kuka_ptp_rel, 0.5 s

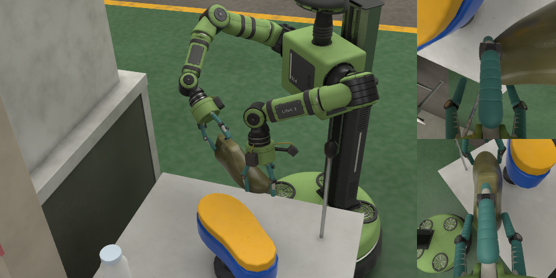R joints 120 9 -136 81 -155 -44 -129, 491 128 876, -15 84 -52, 83 39 40, 63. L joints -40 134 34 108 104 -77 47, 461 332 826, 5 28 -96, 6 -96 -28, 85. Torso joints 524. Camera 1003 1284 1839, -29 -74 -60, -91 41 -6

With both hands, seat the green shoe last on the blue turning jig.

R: PTP_REL {A1 -2.56, A2 -12.00, A3 1.22, A4 -19.96, A5 2.96, A6 -1.84, A7 10.06}
R: GRIP(54.8)
L: PTP_REL {A1 -4.35, A2 3.05, A3 1.13, A4 -23.18, A5 -0.43, A6 -2.90, A7 -23.73}
L: GRIP(45.7)
